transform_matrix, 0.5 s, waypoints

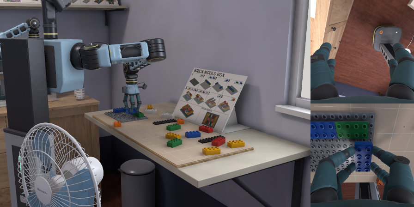R 409 -184 71, -2 -2 -100, -41 -91 3, 25, tips 19 -18 130, 19 23 131, -19 22 131, -19 -19 131. L 286 421 298, 0 0 -100, 0 -100 0, 112, tips 19 66 131, 19 -66 131, -19 -66 131, -19 66 131. Base. Camera -1062 -1314 510, 81 54 -22, 55 -83 -1
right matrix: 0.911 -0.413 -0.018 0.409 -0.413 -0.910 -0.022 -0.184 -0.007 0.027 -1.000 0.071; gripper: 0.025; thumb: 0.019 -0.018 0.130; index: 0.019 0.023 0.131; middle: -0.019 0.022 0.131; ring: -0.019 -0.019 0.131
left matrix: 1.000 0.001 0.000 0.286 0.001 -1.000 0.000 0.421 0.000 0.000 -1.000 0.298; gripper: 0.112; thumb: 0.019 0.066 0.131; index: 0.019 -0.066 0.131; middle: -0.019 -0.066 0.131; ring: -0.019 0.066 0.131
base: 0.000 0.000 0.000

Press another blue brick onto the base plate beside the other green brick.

right matrix: 0.909 -0.417 -0.008 0.409 -0.417 -0.909 -0.012 -0.177 -0.003 0.014 -1.000 0.069; gripper: 0.010; thumb: 0.019 0.005 0.119; index: 0.019 -0.016 0.109; middle: -0.019 -0.017 0.109; ring: -0.019 0.017 0.110
left matrix: 1.000 0.001 0.000 0.286 0.001 -1.000 -0.001 0.420 0.000 0.001 -1.000 0.299
